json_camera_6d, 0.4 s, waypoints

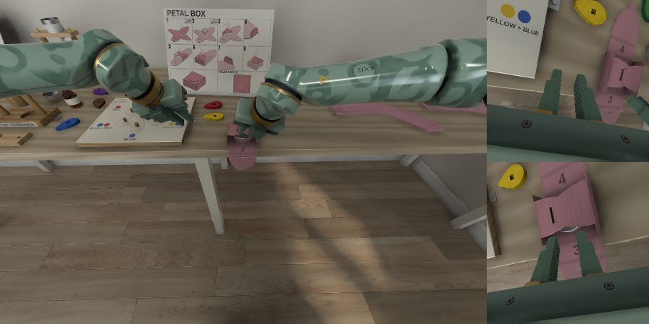R 11 -86 500, -27 17 95, 95 21 23, 24. L -161 -117 489, 27 23 94, 95 -21 -22, 18. Base. Head -1 48. Camera 378, 0 -67 -75
{"right": {"position": [0.011, -0.086, 0.500], "rotation": [0.164, -0.963, 0.214, 0.950, 0.213, 0.231], "gripper": 0.024}, "left": {"position": [-0.161, -0.117, 0.489], "rotation": [-0.147, -0.951, 0.273, 0.952, -0.211, -0.223], "gripper": 0.018}, "base": [0.000, 0.000, 0.000], "head": [-0.019, 0.842]}

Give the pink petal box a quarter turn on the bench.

{"right": {"position": [-0.016, -0.078, 0.490], "rotation": [0.010, -0.965, 0.261, 0.999, 0.021, 0.037], "gripper": 0.024}, "left": {"position": [-0.191, -0.120, 0.479], "rotation": [-0.105, -0.955, 0.276, 0.977, -0.151, -0.150], "gripper": 0.018}, "base": [-0.001, 0.000, 0.001], "head": [-0.017, 0.841]}
